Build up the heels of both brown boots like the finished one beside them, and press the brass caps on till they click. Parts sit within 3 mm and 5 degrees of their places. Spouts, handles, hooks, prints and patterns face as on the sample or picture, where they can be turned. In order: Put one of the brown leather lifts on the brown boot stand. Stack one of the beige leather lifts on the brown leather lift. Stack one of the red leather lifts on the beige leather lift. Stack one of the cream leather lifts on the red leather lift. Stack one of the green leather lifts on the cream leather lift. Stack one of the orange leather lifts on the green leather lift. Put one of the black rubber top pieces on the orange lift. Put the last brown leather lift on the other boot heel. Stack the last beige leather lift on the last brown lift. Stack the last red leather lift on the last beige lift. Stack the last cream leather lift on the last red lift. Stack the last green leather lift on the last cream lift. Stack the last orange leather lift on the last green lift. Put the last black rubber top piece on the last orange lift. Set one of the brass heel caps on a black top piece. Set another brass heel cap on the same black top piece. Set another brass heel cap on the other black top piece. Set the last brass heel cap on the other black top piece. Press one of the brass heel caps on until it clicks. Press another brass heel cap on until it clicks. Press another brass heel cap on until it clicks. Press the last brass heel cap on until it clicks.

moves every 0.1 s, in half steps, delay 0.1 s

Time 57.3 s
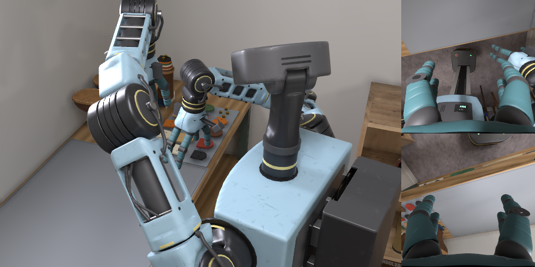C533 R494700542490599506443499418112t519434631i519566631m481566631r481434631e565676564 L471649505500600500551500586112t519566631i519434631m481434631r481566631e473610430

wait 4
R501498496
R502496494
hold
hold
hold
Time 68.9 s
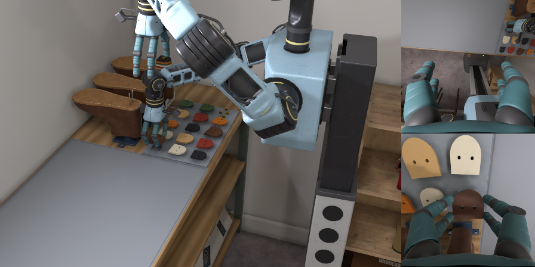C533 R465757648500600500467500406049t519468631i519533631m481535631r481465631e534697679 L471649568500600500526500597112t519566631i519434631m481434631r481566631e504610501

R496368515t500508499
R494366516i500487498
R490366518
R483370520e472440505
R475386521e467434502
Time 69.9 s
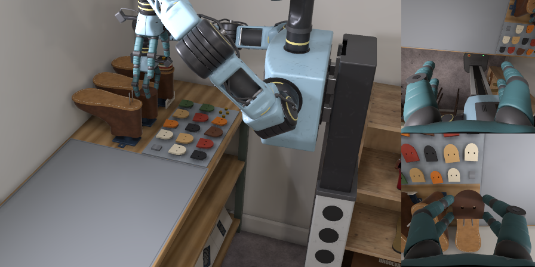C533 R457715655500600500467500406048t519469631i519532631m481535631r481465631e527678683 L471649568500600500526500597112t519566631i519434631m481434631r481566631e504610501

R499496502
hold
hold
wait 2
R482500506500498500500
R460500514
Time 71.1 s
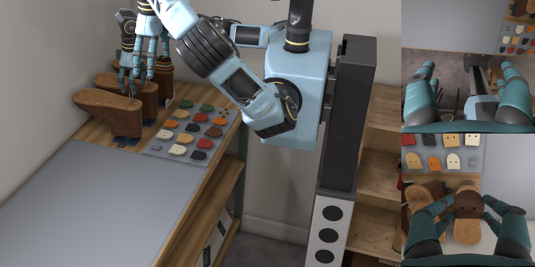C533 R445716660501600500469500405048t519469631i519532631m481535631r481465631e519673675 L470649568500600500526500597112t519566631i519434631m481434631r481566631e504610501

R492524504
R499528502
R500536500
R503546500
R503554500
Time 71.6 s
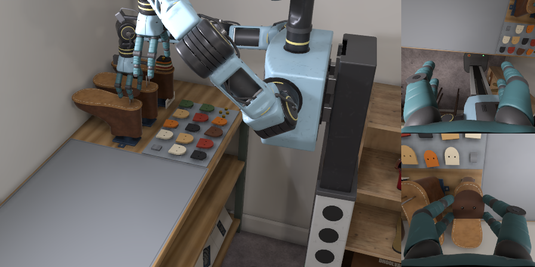C533 R443721661500600500469500405048t519469631i519533631m481535631r481465631e518674673 L471649568500600500526500597112t519566631i519434631m481434631r481566631e504610501

R503550500
R503542500
hold
hold
hold
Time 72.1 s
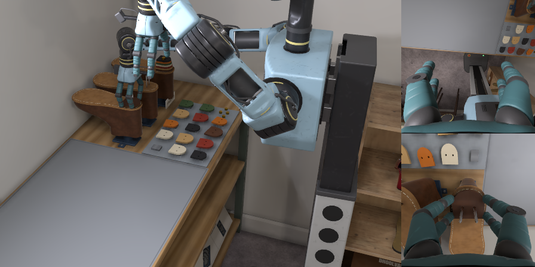C533 R443730661500600500469500405048t519469631i519532631m481535631r481465631e519678672 L471649568500600500526500597112t519566631i519434631m481434631r481566631e504610501

hold
R501500498
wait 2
Rt500506499i500490499m500489499r500511499
R501502498t500502500i500497500m500496500r500504500
Rt500499500i500501500m500501500r500499500
R503498500t500497500i500503500m500503500r500497500
R506484499t500495500i500505500m500505500r500495500
R515468497i500504500
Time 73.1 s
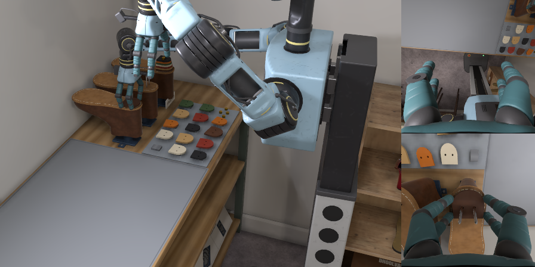C533 R443730660500600500469500405051t519467631i519534631m481537631r481463631e518678672 L471649568500600500526500597112t519566631i519434631m481434631r481566631e504610501

R546462491t500496500i500503500m500501500r500498500
R582470482m500499500r500501500
R610492480500498500500r500501500
R628514481
R627538488500496497500
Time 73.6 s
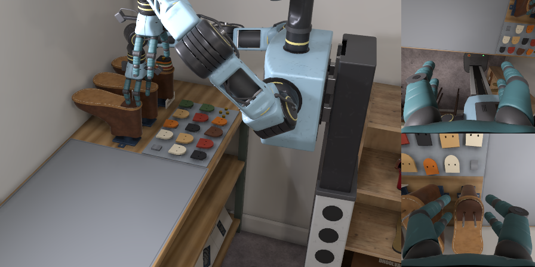C533 R452725658499600500469500405060t519462631i519538631m481540631r481461631e525680680 L471649568500600500526500597112t519566631i519434631m481434631r481566631e504610501

R623558496500496497500
R615574502500494497500
R609586507
R603594510498494499500
R593598513
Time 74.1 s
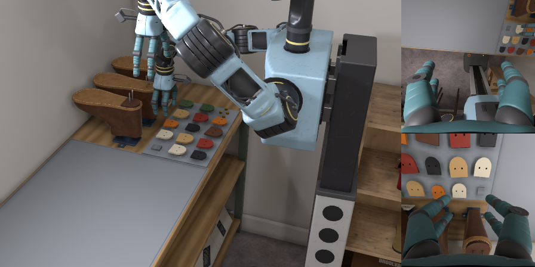C533 R474736658499600501472501404061t519462631i519538631m481539631r481461631e543686692 L471649568500600500526500597112t519566631i519434631m481434631r481566631e504611501

R575596513498496499500
R555588512
R534570510
R520550507500498500500
R510528503
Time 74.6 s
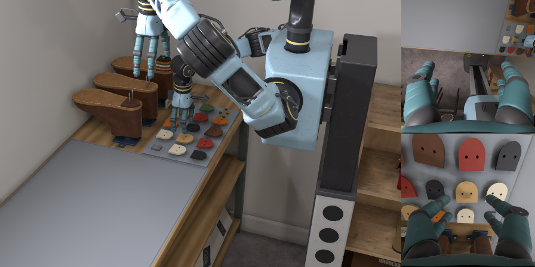C533 R488754660500600500474500403061t519462631i519538631m481539631r481461631e555689696 L471649568500600500526500597112t519566631i519434631m481434631r481566631e504611501

hold
hold
hold
hold
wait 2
R501514498
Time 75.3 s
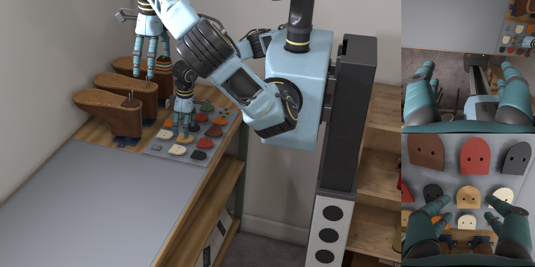C533 R489757661500600500475500403061t519462631i519538631m481539631r481461631e556690696 L471649568500600500526500597112t519566631i519434631m481434631r481566631e504610501

R501528498
R501540498
R501542498
R501538498
R503530497
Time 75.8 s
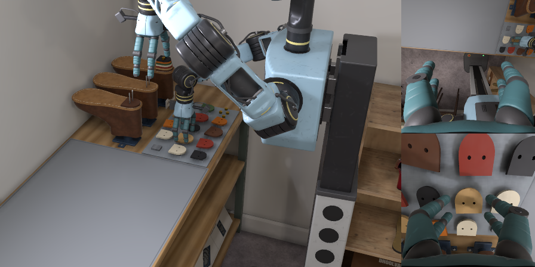C533 R489763661500600500475500403061t519462631i519538631m481539631r481461631e556692695 L471649568500600500526500597112t519566631i519434631m481434631r481566631e504610501

hold
R501508498
hold
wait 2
R501498498t500505500i500495500m500495500r500505500
R501496498
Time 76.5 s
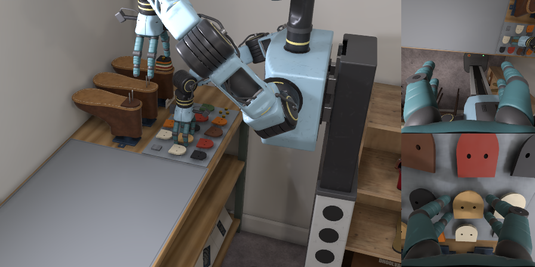C533 R489766661500600500475500403061t519462631i519538631m481539631r481461631e556693694 L471649568500600500526500597112t519566631i519434631m481434631r481566631e504610501

Rt500505500i500495500m500495500r500505500
Rt500505500i500495500m500495500r500505500
Rt500505500i500495500m500499500r500500501
R501494498t500501500i500495500
R501476498t500502500m500495500r500505500
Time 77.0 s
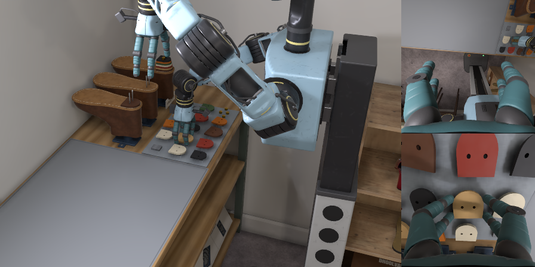C533 R489766661500600500475500403048t519468631i519532631m481535631r481465631e556693695 L471649568500600500526500597112t519566631i519434631m481434631r481566631e504610501

R497450497t500505499i500491498m500489498r500512498
R482420493500502500500t500510498i500487497m500485497r500516496
R465396489501504498500r500515497
R447380485501506498500t500508499m500486498
R436372483501506498500
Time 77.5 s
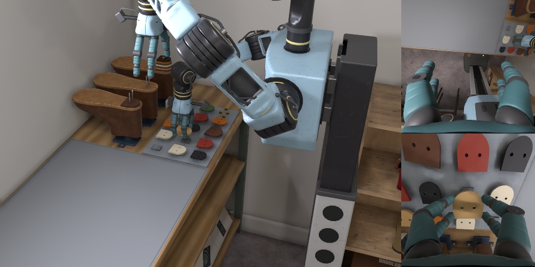C533 R487756660499600500474500403045t519470630i519531631m481534631r481466631e554691695 L471649568500600500526500597112t519566631i519434631m481434631r481566631e504610501

R430368481500506500500
R429366480500506500500
R424368481500508500500
R419376485500508500500
R414394488
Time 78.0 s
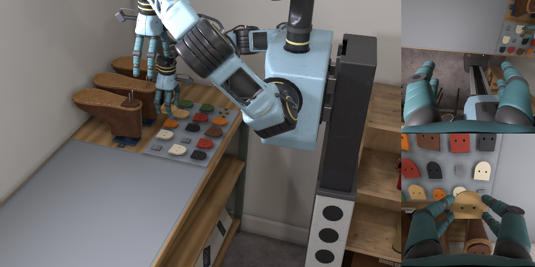C533 R473731657500600500470500405045t519470631i519531631m481534631r481466631e541686691 L471649568500600500526500597112t519566631i519434631m481434631r481566631e504610501

R414414494
R429440498500502500500
R448462501
R472482500
R487492500
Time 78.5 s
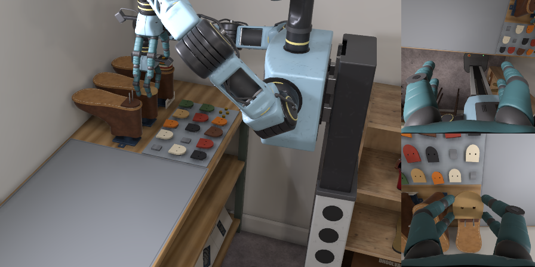C533 R458715656501600500467500405045t519470631i519531631m481534631r481466631e527678683 L471649568500600500526500597112t519566631i519434631m481434631r481566631e504610501

hold
hold
hold
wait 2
R484500507
R463500513
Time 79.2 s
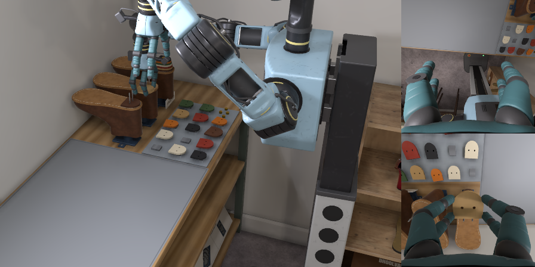C533 R456714656500600500467500406045t519470631i519531631m481534631r481466631e525677681 L471649568500600500526500597112t519566631i519434631m481434631r481566631e504610501

R441500521
R431502523
R441508521
R460516514
R480520509
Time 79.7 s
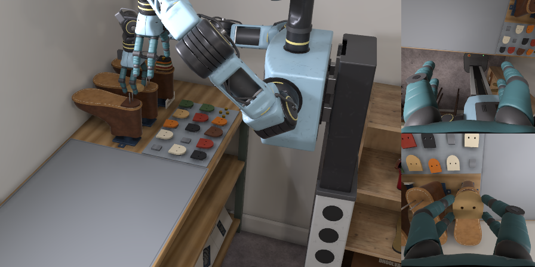C533 R446715659501600500467500406045t519470631i519531631m481534631r481466631e519674675 L471649568500600500526500597112t519566631i519434631m481434631r481566631e504610501

R492522504
R499524502
R501530498
R501542498
R501550498
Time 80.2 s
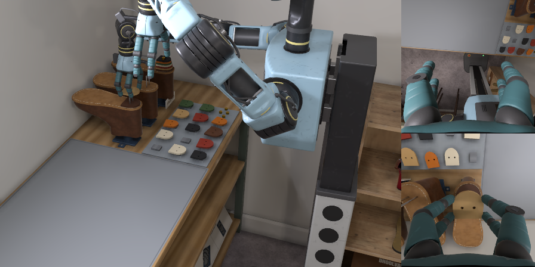C533 R443720660501600500467500406045t519470631i519531631m481534631r481466631e518674672 L471649568500600500526500597112t519566631i519434631m481434631r481566631e504610501

R503548500
R503538500
R503524500
hold
hold
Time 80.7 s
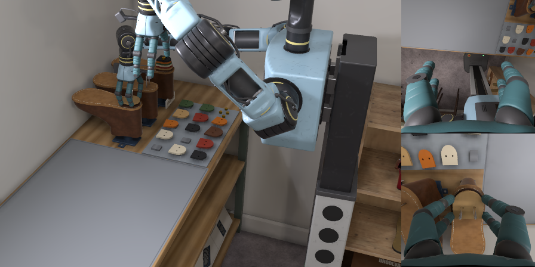C533 R443728660501600500467500406045t519470631i519531631m481534631r481466631e518678672 L471649568500600500526500597112t519566631i519434631m481434631r481566631e504610501

R503500500
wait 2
R503500500t500504499i500494499m500493499r500507499
Rt500501500i500499500m500499500r500499500
Rt500498500i500502500m500502500r500498500
R503496500t500496500i500504500m500504500r500496500
R507480498t500492500i500507500m500506500r500494500
R517464496500498500500i500507500r500495500
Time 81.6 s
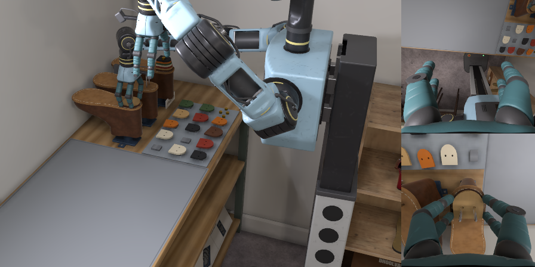C533 R443729660500600500467500406050t519467631i519533631m481536631r481464631e518678672 L471649568500600500526500597112t519566631i519434631m481434631r481566631e504610501

R549462488t500496500i500504500m500501500r500499500
R586472481
R619492476500498500500
R635510475500496500500
R641530477
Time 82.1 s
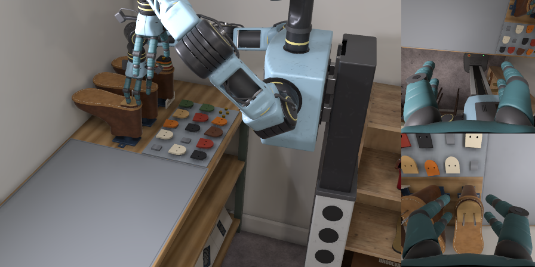C533 R452724658500600500468500405062t519461631i519539631m481539631r481461631e525680680 L471649568500600500526500597112t519566631i519434631m481434631r481566631e504610501

R640548479498496499500
R635560482
R633566483498496496500
R629570485500496497500
R629572485500496497500
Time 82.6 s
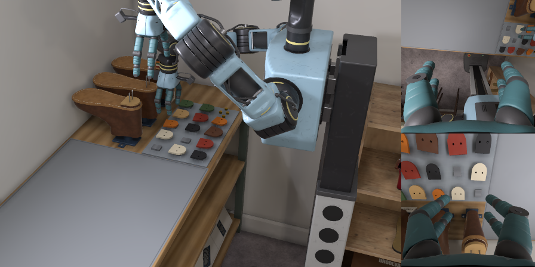C533 R478732654499600501470500405062t519461631i519539631m481539631r481461631e544686693 L471649568500600500526500597112t519566631i519434631m481434631r481566631e504611501

R626576486500496497500
R621580489
R600584492498496499500
R578582497498496499500
R550570500
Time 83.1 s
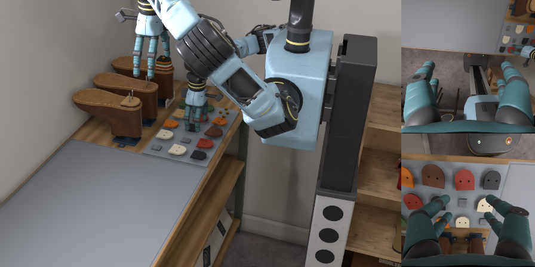C533 R501747652499600501473501404062t519461631i519539631m481539631r481461631e561687699 L471649568500600500526500597112t519566631i519434631m481434631r481566631e504611501

R527552502
hold
R504514501
R503504500
hold
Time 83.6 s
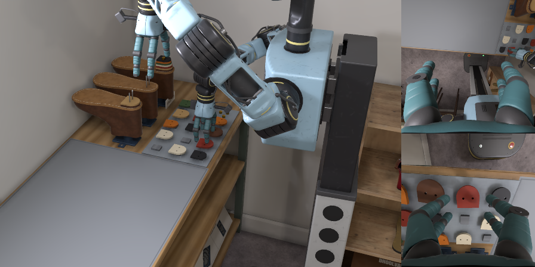C533 R507757653500600500474500403062t519461631i519539631m481539631r481461631e566688700 L471649568500600500526500597112t519566631i519434631m481434631r481566631e504611501

hold
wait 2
R503514497
R503528497
R503540497
R501542498
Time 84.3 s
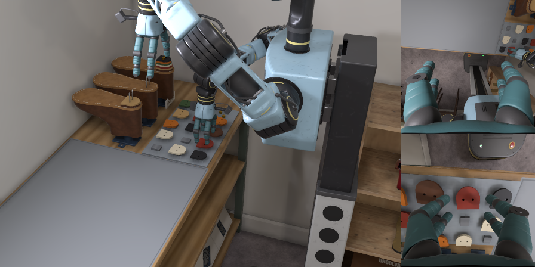C533 R507759652500600500474500403062t519461631i519539631m481539631r481461631e566689699 L471649568500600500526500597112t519566631i519434631m481434631r481566631e504611501

R501536498
R503530500
hold
hold
hold
